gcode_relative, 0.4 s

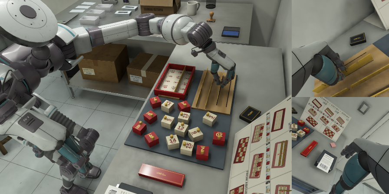R 591 -416 284, -1 0 -100, 100 0 -1, 119, tips 21 -14 152, 30 130 154, 6 130 155. L 905 289 65, 1 0 -100, -100 2 -1, 0, tips 22 -48 153, 34 -67 154, 9 -66 155. Base. Camera 957 -644 765, -33 69 -65, 93 36 -9

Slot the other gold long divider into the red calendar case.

T2 G91 G1 X-48.2 Y1.1 Z29.2 A-0.2 B-0.7 C0.0 S0.0
